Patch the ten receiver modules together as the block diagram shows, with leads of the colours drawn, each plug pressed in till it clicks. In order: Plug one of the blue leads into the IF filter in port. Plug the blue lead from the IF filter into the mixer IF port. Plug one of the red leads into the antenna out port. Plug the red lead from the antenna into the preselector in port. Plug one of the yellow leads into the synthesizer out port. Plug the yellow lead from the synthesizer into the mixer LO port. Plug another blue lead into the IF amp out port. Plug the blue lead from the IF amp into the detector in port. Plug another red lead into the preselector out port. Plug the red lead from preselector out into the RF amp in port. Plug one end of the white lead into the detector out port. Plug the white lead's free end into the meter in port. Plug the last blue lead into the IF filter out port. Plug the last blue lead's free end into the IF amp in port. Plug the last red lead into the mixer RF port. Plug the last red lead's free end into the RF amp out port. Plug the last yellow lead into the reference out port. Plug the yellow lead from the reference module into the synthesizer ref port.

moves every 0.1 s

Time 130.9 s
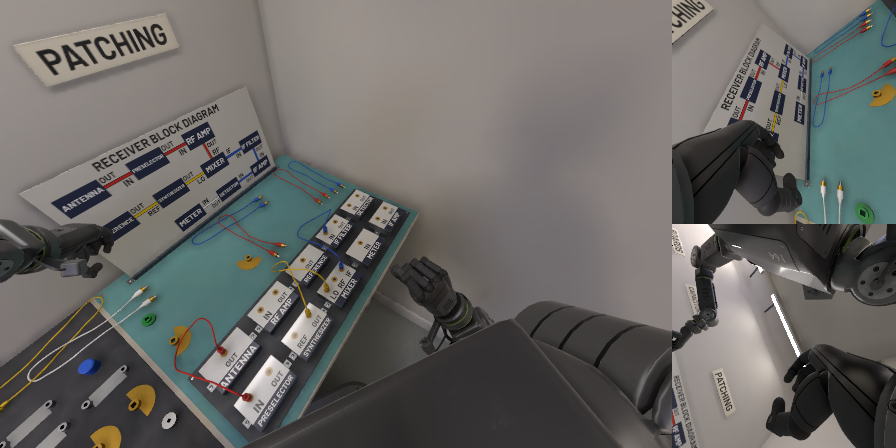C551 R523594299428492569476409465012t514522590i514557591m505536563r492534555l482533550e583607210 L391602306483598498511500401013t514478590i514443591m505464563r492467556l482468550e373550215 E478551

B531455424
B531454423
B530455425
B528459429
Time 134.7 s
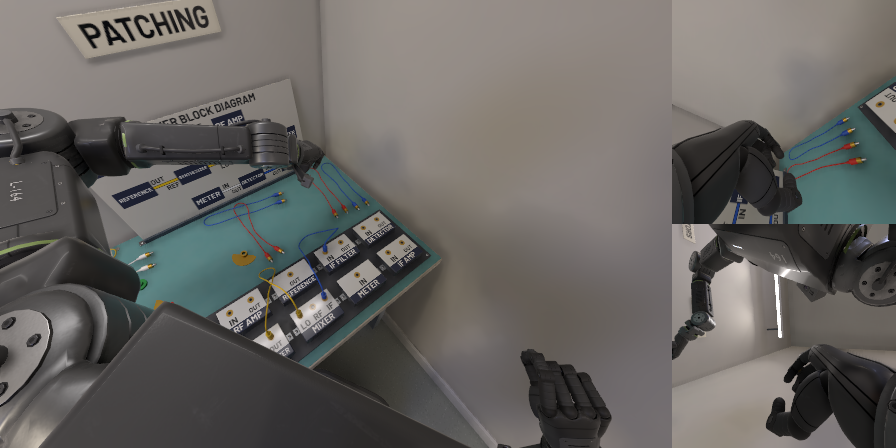C554 R564593264496492600458409491012t514522590i514557591m505536563r492534555l482533550e546606158 L486606366495596526445519419013t514478590i514443591m505464563r492467556l482468550e405552314 E522553

L566534527513494482500
L566538528505494485500e558531530
L561545527492494492500e566523528
L555550525483494498500e570517524
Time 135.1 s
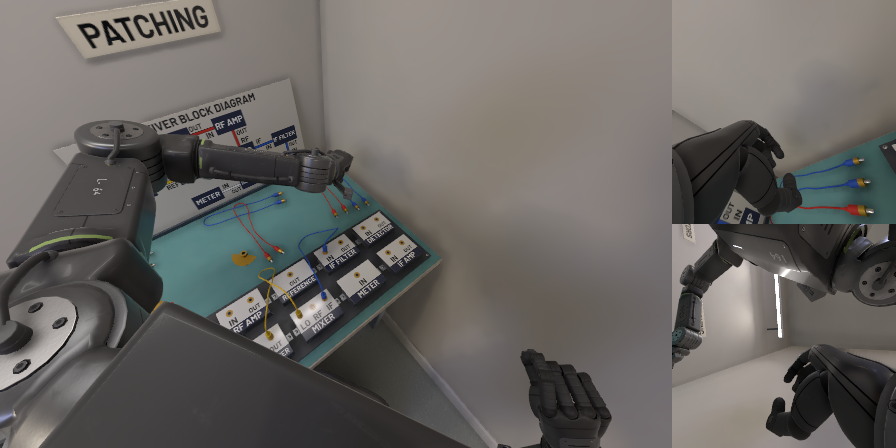C554 R564593264496492600459409491012t514522590i514557591m505536563r492534555l482533550e545606158 L507619376508594534455534417013t514478590i514443591m505464563r492467556l482468550e423562324 E522553

L544553520483495500500e563519516
L534554515489495499500e553525508
L522548509495496498500
L512541504499497498500
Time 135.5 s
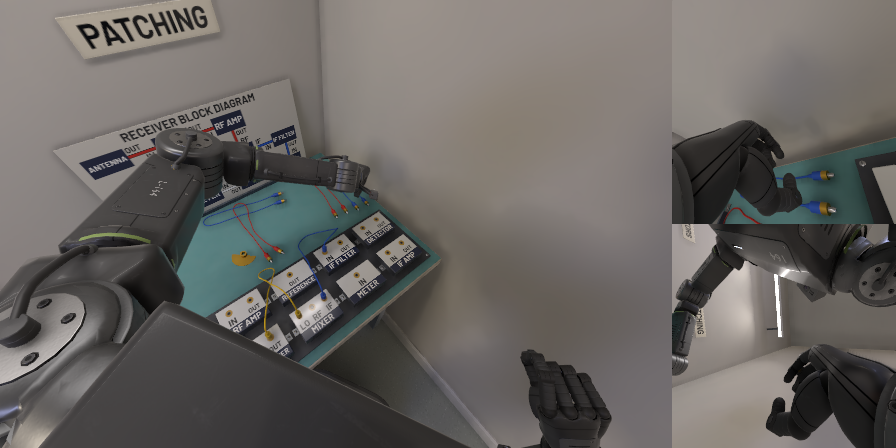C554 R564593264496492600459409491012t514522590i514557591m505536563r492534555l482533550e545606158 L518634381507598519460520411013t514478590i514443591m505464563r492467556l482468550e441569328 E522553

L505529501
L502519500
L500510500
hold
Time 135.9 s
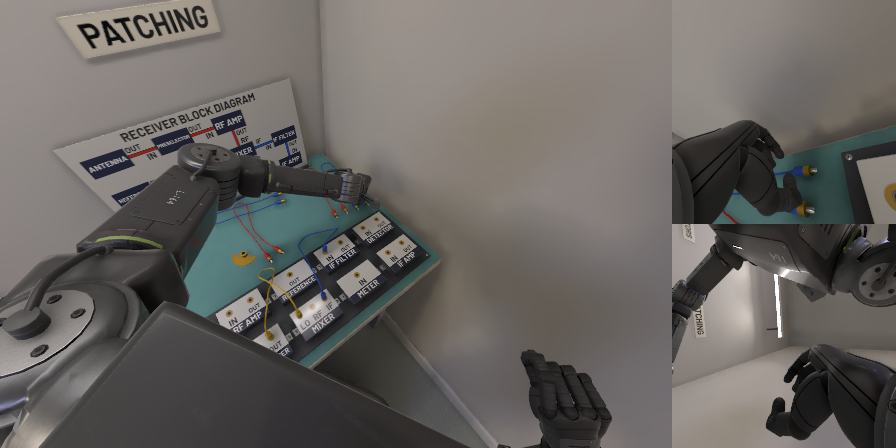C554 R564593264496492600459409491012t514522590i514557591m505536563r492534555l482533550e545606158 L521644382508598519462521410013t514478590i514443591m505464563r492467556l482468550e445574327 E522553

hold
hold
hold
L500499500498501501500
L501499501495501502500
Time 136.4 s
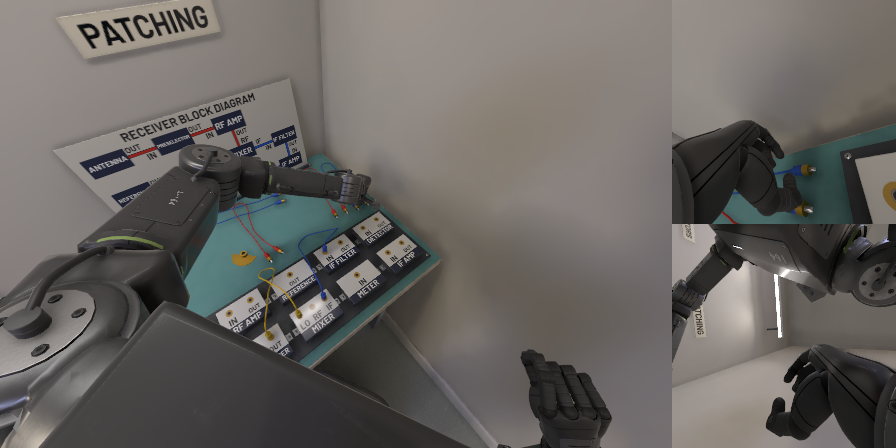C554 R564593264496492600459409491012t514522590i514557591m505536563r492534555l482533550e545606158 L521645382508598519461520410013t514478590i514443591m505464563r492467556l482468550e445575327 E522553

L502499503490502504500
L503499504486503506500
L503499505484503507500
L503499505484504507500
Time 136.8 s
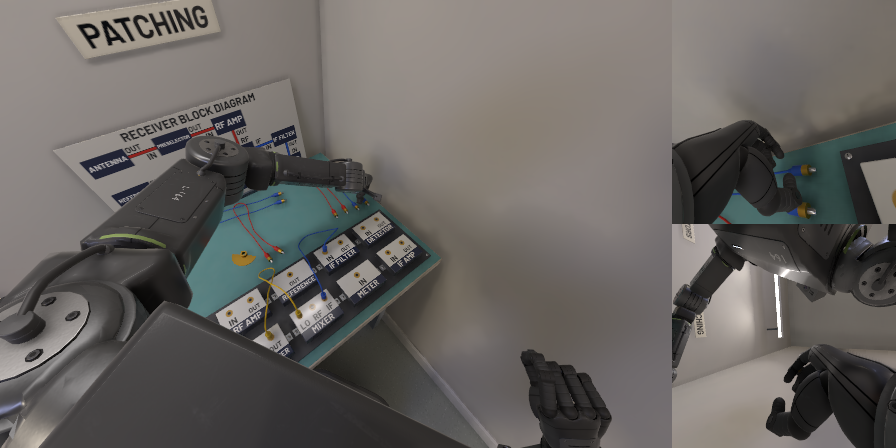C554 R564593264496492600459409491012t514522590i514557591m505536563r492534555l482533550e545606158 L521645383503600508459508409013t514478590i514443591m505464563r492467556l482468550e450571328 E522553

L503499504487503506500
L502498503490502504500e519494502
L501498501494501503500
hold
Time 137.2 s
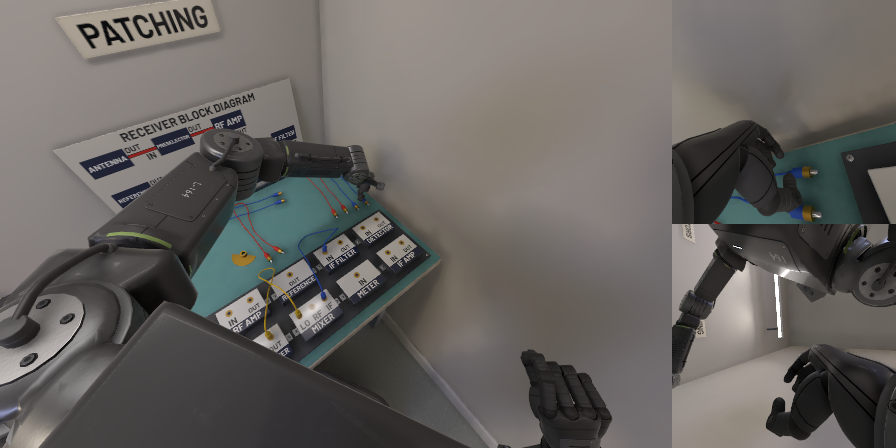C554 R564593264496492600459409491012t514522590i514557591m505536563r492534555l482533550e545606158 L522645384497600492456491411013t514478590i514443591m505464563r492467556l482468550e455569329 E522553

hold
L499500499499500500500
hold
L500500499
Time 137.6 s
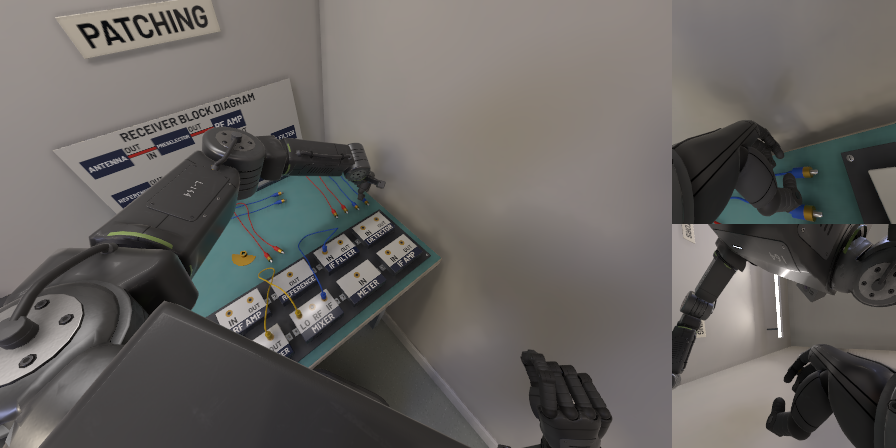C554 R564593264496492600459409491012t514522590i514557591m505536563r492534555l482533550e545606158 L522645384496599491456490411013t514478590i514443591m505464563r492467556l482468550e456569329 E522553

hold
hold
hold
L499504499502501500500
L499508499503502499500t500496499i501504499m500500499r500500499
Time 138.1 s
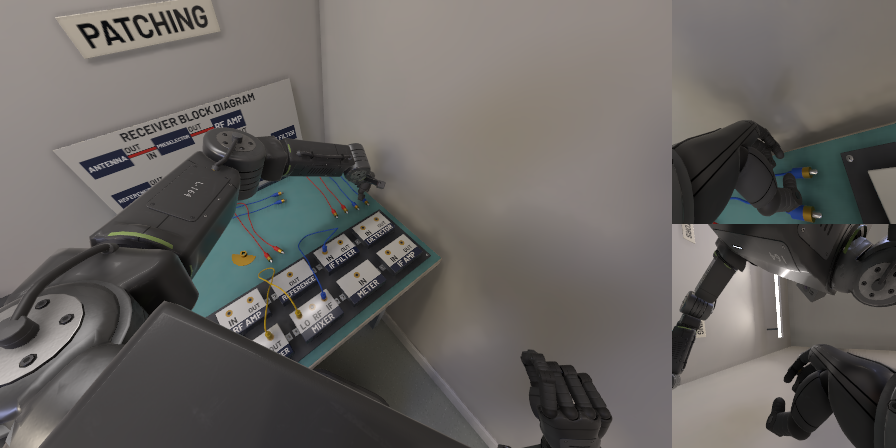C554 R564593264496492600459409491012t514522590i514557591m505536563r492534555l482533550e545606158 L522645384496599491456490411013t514478590i514443591m505464563r492467556l482468550e456569329 E522553

L499512499503503499500t500499500i500502500m501500500r500499500
L499512499502502499500t500495498i500505498m500500499r500499499l500500499
L499512499t500501501i500499501m500500501r500499500l500499500
L499510499501500500500t500501501r500501500
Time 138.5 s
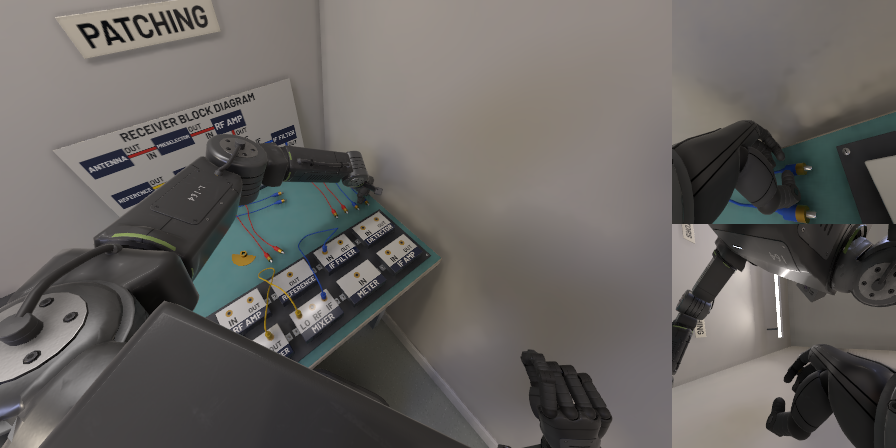C554 R564593264496492600459409491012t514522590i514557591m505536563r492534555l482533550e545606158 L522650384497600494453493412008t515475590i515446591m505464562r492466555l482467550e456571328 E522553

L499508498r500501500l500500501
L499505498
hold
hold
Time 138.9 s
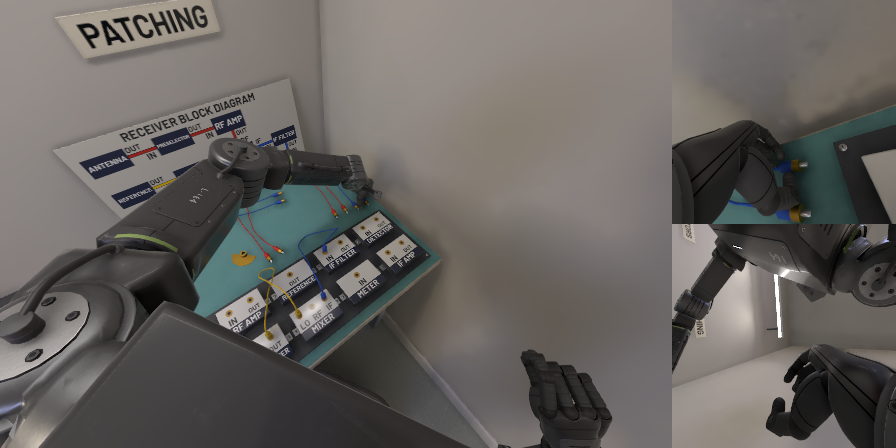C554 R564593264496492600459409491012t514522590i514557591m505536563r492534555l482533550e545606158 L522652384497600494453493412010t514476591i515444592m505464563r492467555l482467550e457573328 E522553

L500500499
Lt500495500i500505500
hold
Li500505500
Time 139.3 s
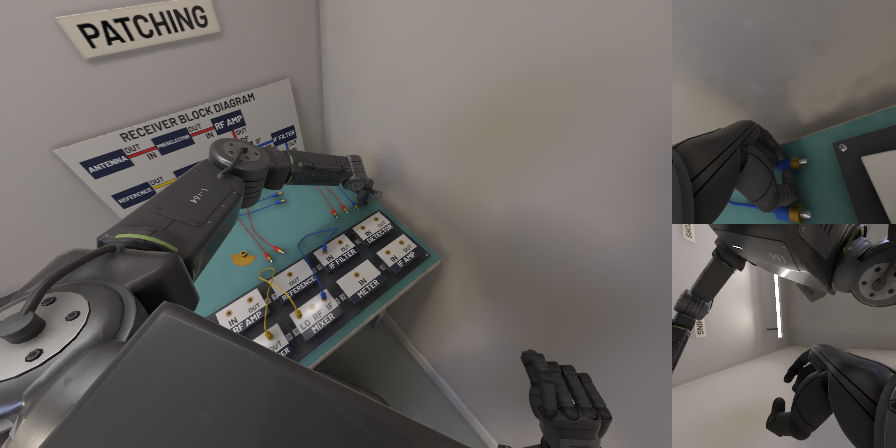C554 R564593264496492600459409491012t514522590i514557591m505536563r492534555l482533550e545606158 L522652384497600494453493412005t514473591i515448592m505464563r492467555l482467550e457573328 E522553

Li501505500
Lt500498497i501505497m500500499l500500499
Lt502487492i503514491m500500497r500499498l500500498
Lt504478485i505520484r500500497l501500498
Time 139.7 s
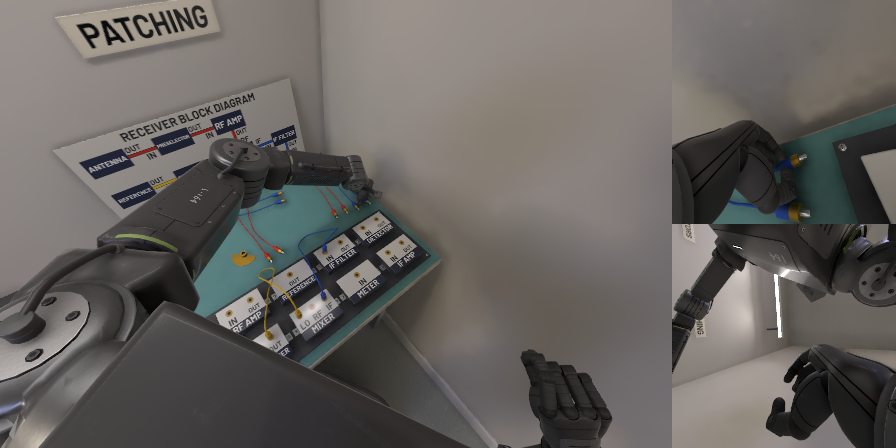C554 R564593264496492600459409491012t514522590i514557591m505536563r492534555l482533550e545606158 L522652384496600494453493412000t515471589i516452590m505464561r492466554l482467549e457573328 E522553

Lt504478485i505520484m500500497l501500498
Lt503477485i505521484m500500497r500500498l501500498
Li505522484r500500498l500500498
Lt502478486m500500497r500500498l500500498
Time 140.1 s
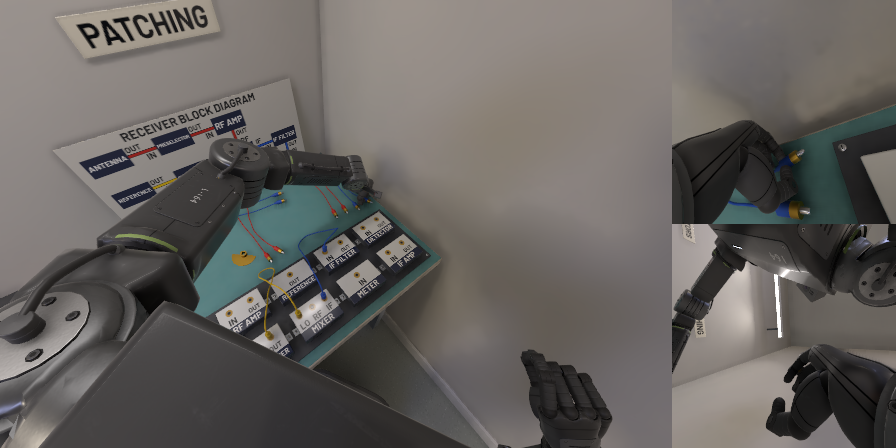C554 R564593264496492600459409491012t514522590i514557591m505536563r492534555l482533550e545606158 L522652384496600494453493412000t516469588i516452590m505464558r492467552l483467547e457573328 E522553

Lr500500498l500500498
hold
Li505522482m500500498r500499498l500499498
L499498499t503480486i505521483m500500498
L499495499501500499500t502482489i504519486r500499498
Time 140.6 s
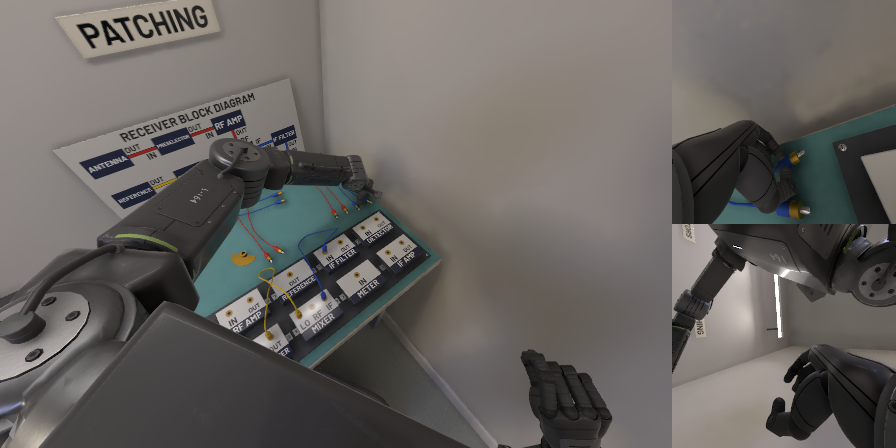C554 R564593264496492600459409491012t514522590i514557591m505536563r492534555l482533550e545606158 L522652384496600494453493412000t515469589i516452591m505464554r492466549l482466544e457573328 E522553

L500489499502501499500t502484491i504517488m500499499l500499499
L501478496505503501500t502486492i504516489m500499499r499499499
L503467493508507503500t502487493i503515490m500499499
L506454487513512507500t501488494r500499499e486468506
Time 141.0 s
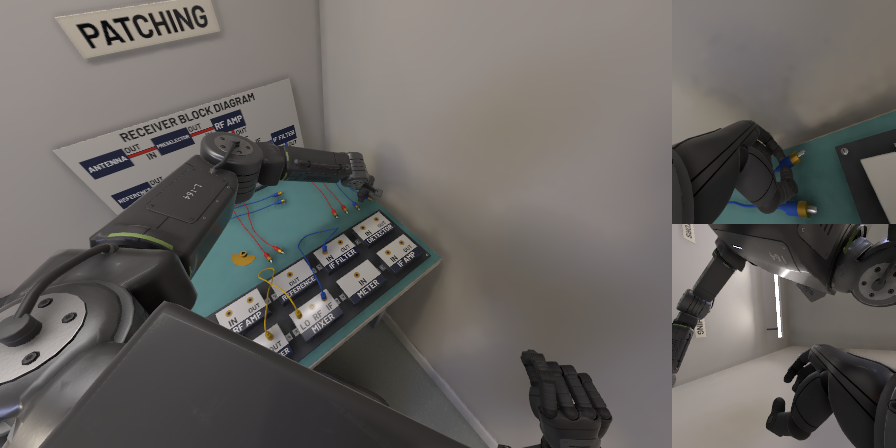C554 R564593264496492600459409491012t514522590i514557591m505536563r492534555l482533550e545606158 L522648384496600497452496413000t515470589i515452591m505463553r492465547l482465543e454569329 E522553

L509445481519518510500i503514491r500499499
L513440473529522513500t501488494
L516442465537525513500i502513492
L522451457536527516500t501488494
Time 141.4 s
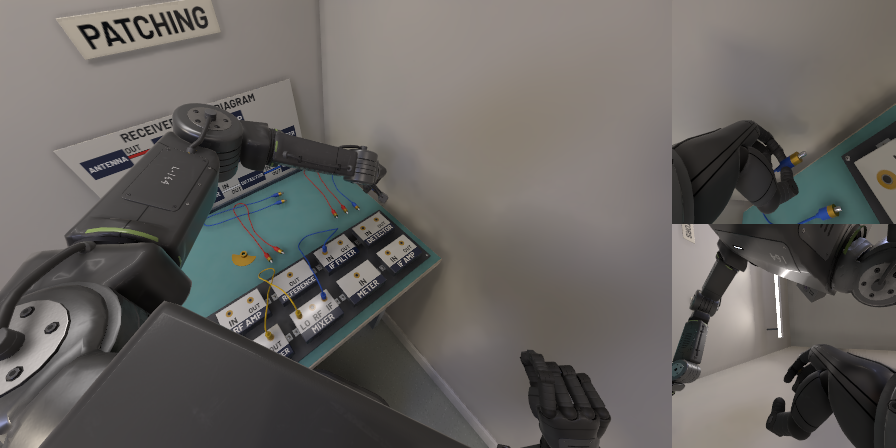C554 R564593264496492600459409491012t514522590i514557591m505536563r492534555l482533550e545606158 L526628377486595529432512428000t515470589i516452591m505462553r492464547l482465543e449559330 E522553

L527463450529528520500
Re500501500 L532480444521529525500e531478501
L533497440517529526500e541482499
L531514441517528523500
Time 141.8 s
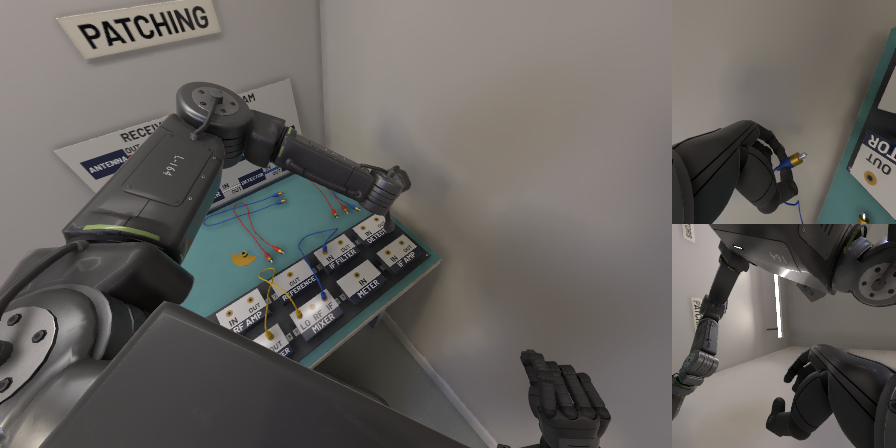C554 R564593264496492600459409491012t514522590i514557591m505536563r492534555l482533550e545606158 L535619361480577560410510458000t515470589i517452591m505462553r492464547l482465543e456552331 E522553

L527525446518526517500
L521531457517521510500
L514532469514516505500t502489495
L508526481509510502500
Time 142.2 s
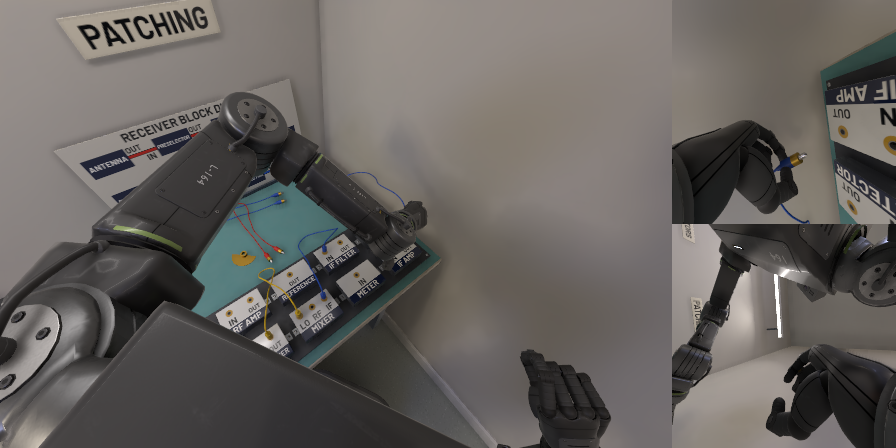C554 R564593264496492600459409491012t514522590i514557591m505536563r492534555l482533550e545606158 L543627347487560579401500483000t515470589i517452591m505462553r492464547l482465543e467557329 E522553

L503519491
L501511496
Le504502499
hold
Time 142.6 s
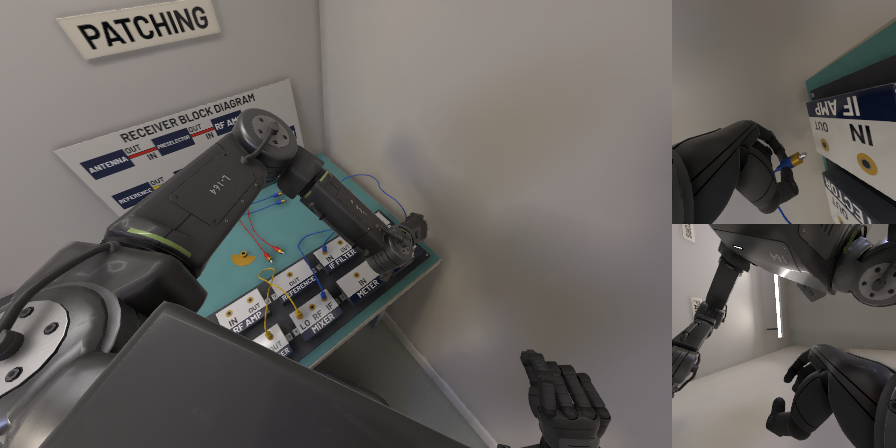C554 R564593264496492600459409491012t514522590i514557591m505536563r492534555l482533550e545606158 L544633345490557581401500488001t515470589i517452591m505462553r492464547l482465543e469561328 E522553

hold
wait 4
L499499500
hold
hold
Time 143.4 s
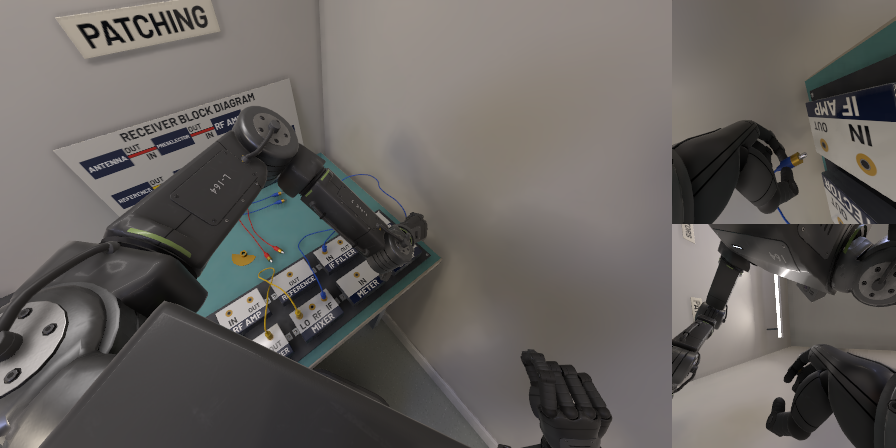C554 R564593264496492600459409491012t514522590i514557591m505536563r492534555l482533550e545606158 L544632345490557581401500488001t515470589i517452591m505462553r492464547l482465543e469560328 E522553

L500505502
L501511504
L502514504
L501513501e499514498
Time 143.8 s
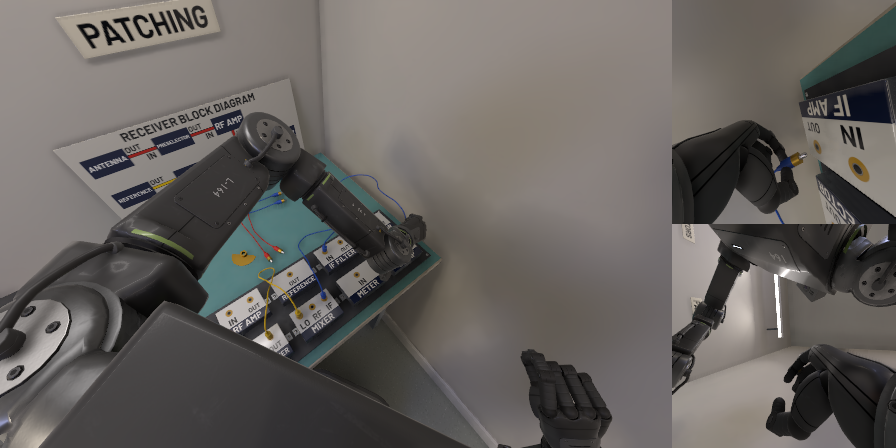C554 R564593264496492600459409491012t514522590i514557591m505536563r492534555l482533550e545606158 L545636346490557581401500488001t515470589i517452591m505462553r492464547l482465543e470563328 E522553

L500510499e498515498
L499507497e494514499
L498505498
L498504498
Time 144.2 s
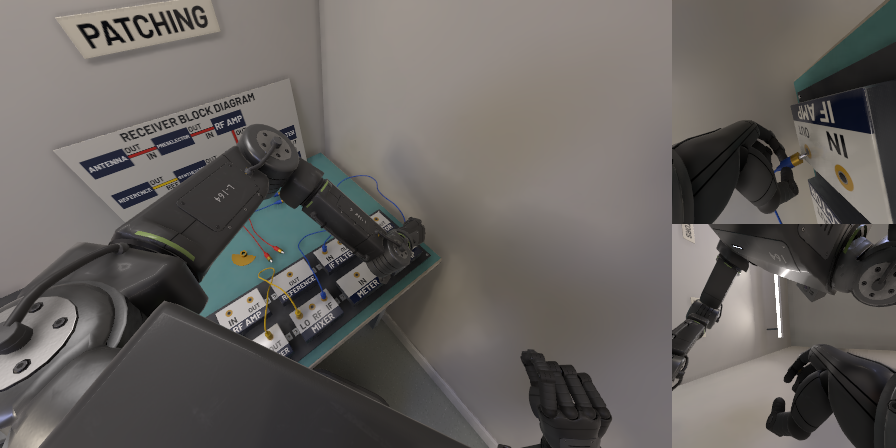C554 R564593264496492600459409491012t514522590i514557591m505536563r492534555l482533550e545606158 L545638346490557581401500488001t515470589i517452591m505462553r492464547l482465543e469567328 E522553

L498503498
L498502498t503489495
L498500496
L498499494
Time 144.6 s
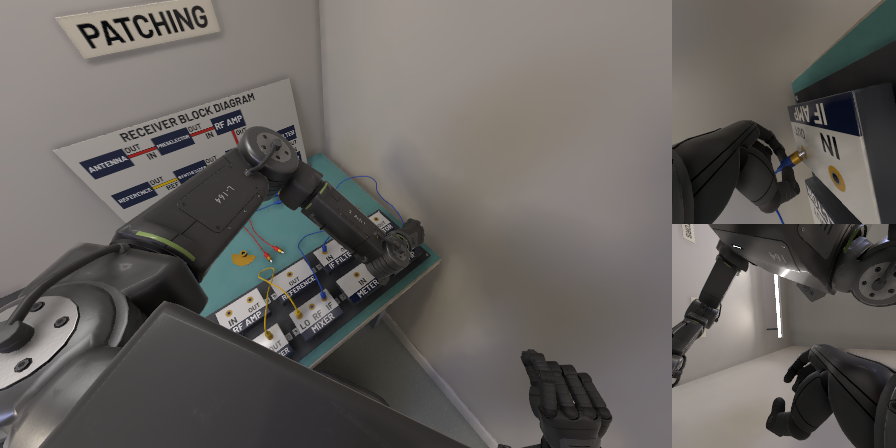C554 R564593264496492600459409491012t514522590i514557591m505536563r492534555l482533550e545606158 L545639345490557581401500488001t516471590i517452591m505462553r492464547l482465543e469568327 E522553

L498498492
L498498491
L498499490
L498500490
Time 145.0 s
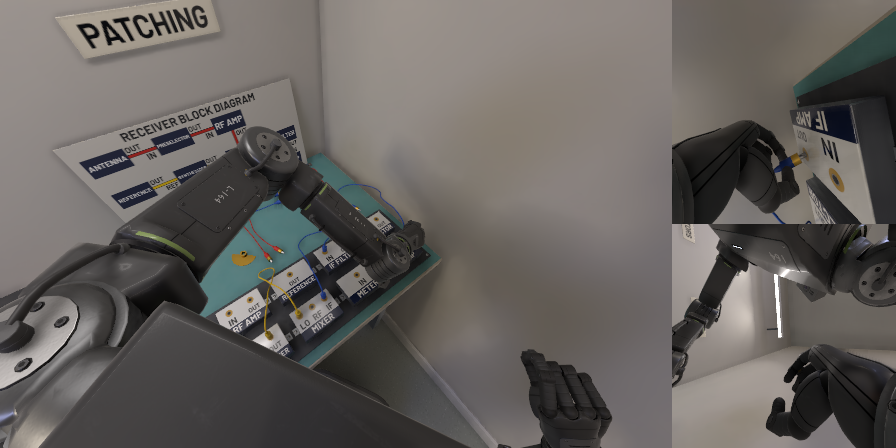C554 R564593264496492600459409491012t514522590i514557591m505536563r492534555l482533550e545606158 L544638343490557581401500488001t516471590i517452591m505462553r492464547l482465543e469568327 E522553

L497501490
L498502491
L498502493
hold
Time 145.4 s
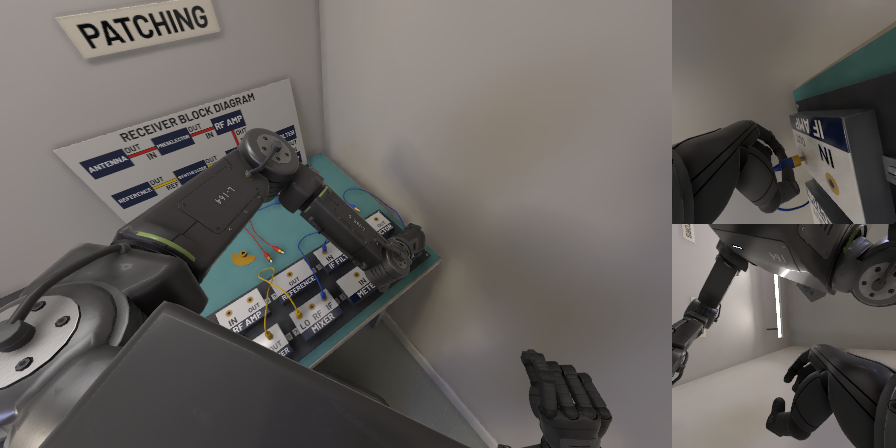C554 R564593264496492600459409491012t514522590i514557591m505536563r492534555l482533550e545606158 L544638341490557581401501488001t516471590i517452592m505462553r492464547l482465543e469569327 E522553

hold
hold
hold
L497503498500501498500t502485492i503516487
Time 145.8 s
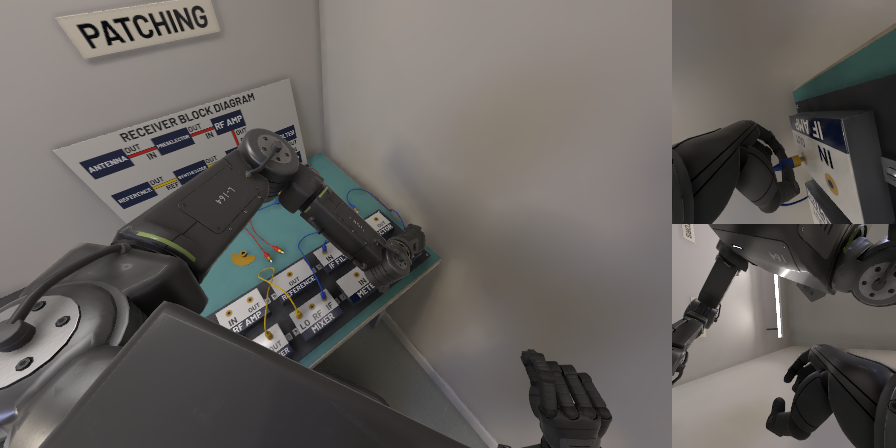C554 R564593264496492600459409491012t514522590i514557591m505536563r492534555l482533550e545606158 L544638341490557581401501488001t516471590i516452592m505462553r492464547l482465543e469569327 E522553

L496504499500501496500t503476484i505523479m500500501r500500501
L495506499500500495500t505472478i507525473
L496507500500500495500t505471477i508526473e491514498
L496508499i508527473m500500499r500499500e491514498
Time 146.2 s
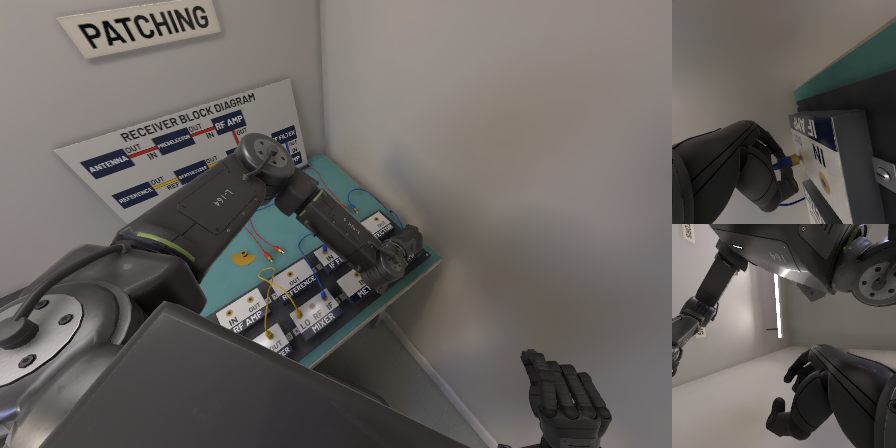C553 R564593264496492600459409491012t514522590i514557591m505536563r492534555l482533550e545606159 L543639341494557582401506488000t516468589i515450591m505462554r492464548l482465543e467571328 E522553

L497509499t505473479e492515497
L498509499i508529472e494511498
L498510499t505474477i508530474r500500499
hold
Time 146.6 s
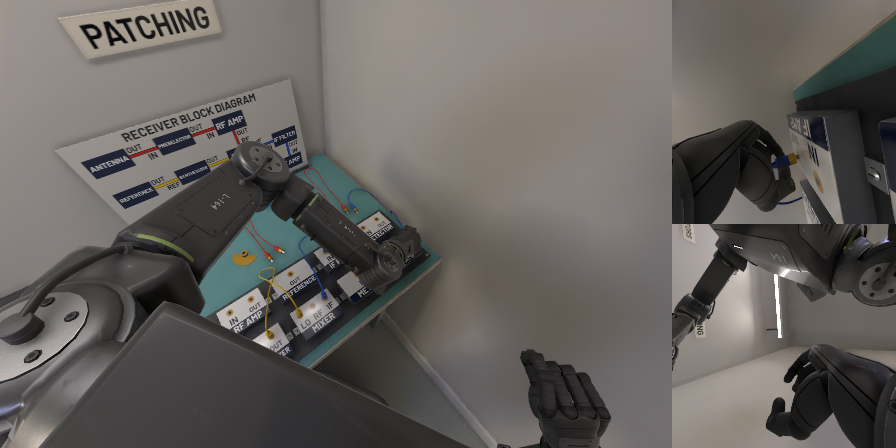C553 R564593264496492600459409491012t514522590i514557591m505536563r492534555l482533550e545606159 L543640341494557582401508488000t513466588i515448591m505462553r492464547l482465543e465574327 E522553

L498509499
L498508499500500501500
hold
hold
Lt507476479i508532473
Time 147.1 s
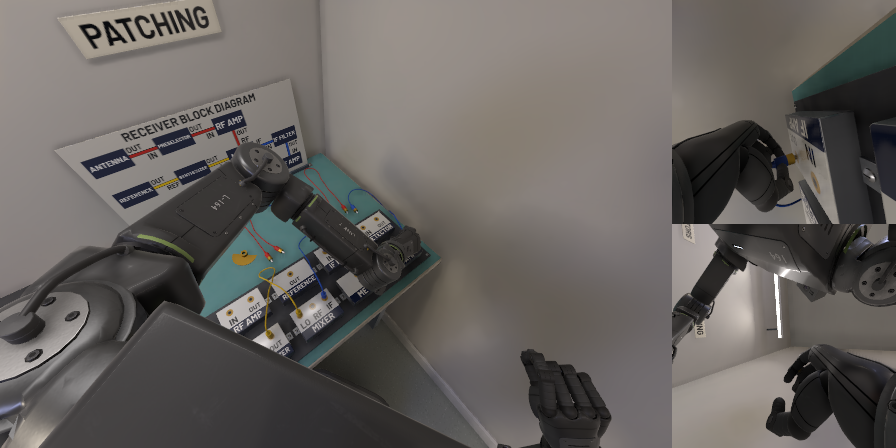C553 R564593264496492600459409491012t514522590i514557591m505536563r492534555l482533550e545606159 L543640341494557582401508488000t512465588i515447591m505462552r492464547l482465543e464575327 E522553

hold
hold
L498506500
L498505500498500502500
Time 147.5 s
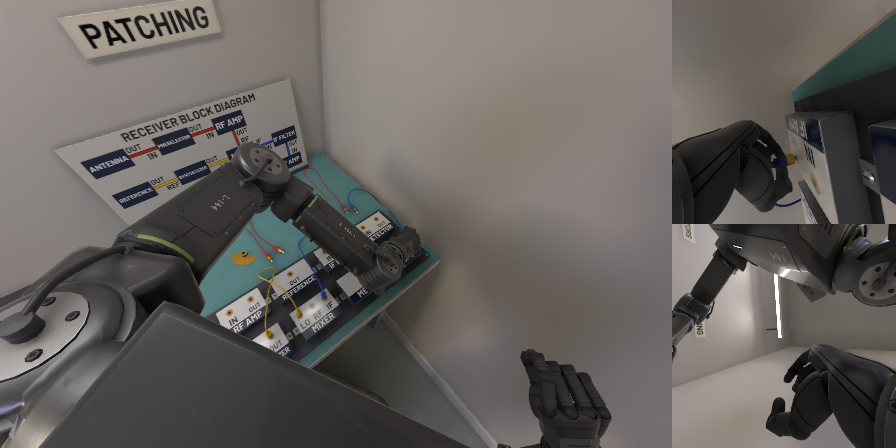C553 R564593264496492600459409491012t514522590i514557591m505536563r492534555l482533550e545606159 L543641341494557582401508488000t512465588i515447591m505462552r492464547l482465543e464575327 E522553

L499505500498500503500
L499505500497500503500
L499506500
L499507501
